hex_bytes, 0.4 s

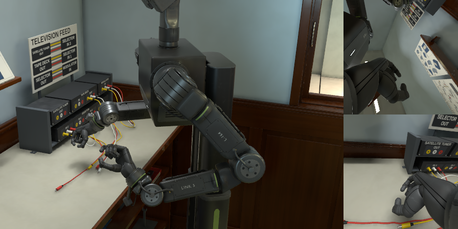R -363 793 1670, -33 84 -43, -70 8 70, 10, tips 15 23 90, 15 56 92, 6 36 62, -8 34 55, -18 33 50. L -199 601 1225, -89 -41 -22, 2 43 -90, 11, tips 14 -23 91, 14 -56 92, 6 -37 63, -8 -34 56, -18 -33 50. Base. Camera 892, 1 36 93, 100 -3 0

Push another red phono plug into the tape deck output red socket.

9F460DB138D27DD574DF1800800800800800800800800800800800800800800800801805803800800800DE5800800800800800800800800800800800800800800800800800800
